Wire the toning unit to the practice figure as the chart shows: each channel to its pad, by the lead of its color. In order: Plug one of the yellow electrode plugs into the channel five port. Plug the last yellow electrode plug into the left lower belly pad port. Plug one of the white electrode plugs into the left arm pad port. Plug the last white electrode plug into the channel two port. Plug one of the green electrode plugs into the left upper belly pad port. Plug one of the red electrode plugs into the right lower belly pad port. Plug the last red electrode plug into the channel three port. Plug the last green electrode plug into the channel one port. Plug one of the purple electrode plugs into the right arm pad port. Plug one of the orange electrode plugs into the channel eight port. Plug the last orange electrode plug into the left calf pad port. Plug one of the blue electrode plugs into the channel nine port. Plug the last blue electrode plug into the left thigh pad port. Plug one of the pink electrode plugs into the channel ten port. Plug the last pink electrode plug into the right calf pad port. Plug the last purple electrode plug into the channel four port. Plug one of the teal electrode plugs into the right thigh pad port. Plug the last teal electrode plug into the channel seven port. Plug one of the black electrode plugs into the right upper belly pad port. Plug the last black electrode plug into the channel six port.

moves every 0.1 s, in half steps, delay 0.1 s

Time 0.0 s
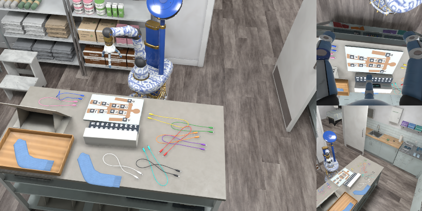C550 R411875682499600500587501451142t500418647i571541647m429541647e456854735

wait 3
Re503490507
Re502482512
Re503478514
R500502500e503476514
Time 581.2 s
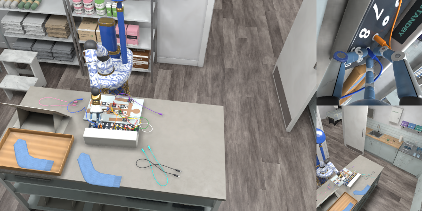C550 R393931561504568427500427432017t500486646i515509647m485510647e383826658

R499480512i500500499m500499499
R500470522i502501500m498501500
R497458532t500500499i502501500
R491440535496502500500t500501499
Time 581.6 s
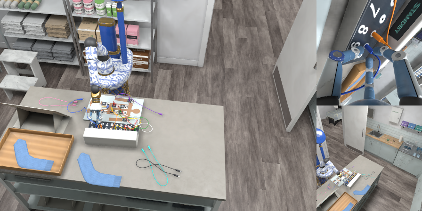C550 R393926565504568427500427431023t500478647i516509647m484509646e383821664

R483424534492502503500
R466424549498510498500t500501500
R448434573511520491500
R433458590524528480500
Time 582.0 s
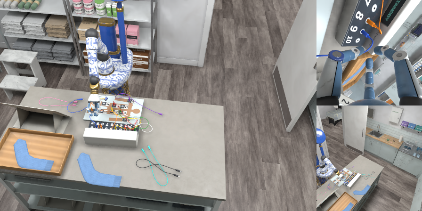C550 R387910575500567426495426433024t500480646i517510647m483510647e385811683

R428484596534536471500
R424502597541542464500
R428512594543546458500
R429514590544548456500
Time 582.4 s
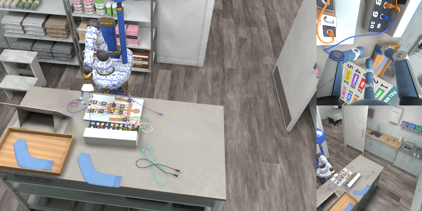C550 R371908597500584446459450423024t500480646i518510647m483510647e384808696

R433514584542548454500
R436514580540550452500
R438514575540548452500
R440518573540548450500
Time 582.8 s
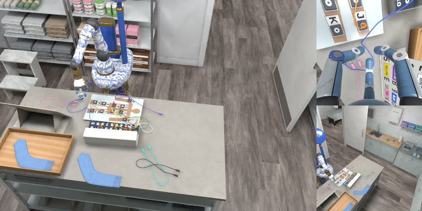C550 R358911617516594470422493437024t500480646i518510647m483510647e379809694

R442524571538548451500
R444530571538548451500
R444538569540546448500
R445550567538544449500
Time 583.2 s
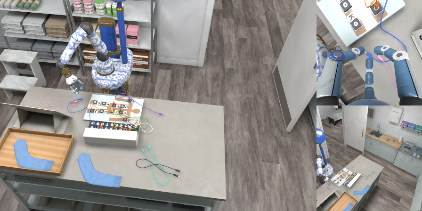C550 R346916633544589486412539474024t500480646i518510647m483510647e366814683

R449562564536540449500
R460562554529530459500
R471554539518518476500
R484534523509508489500
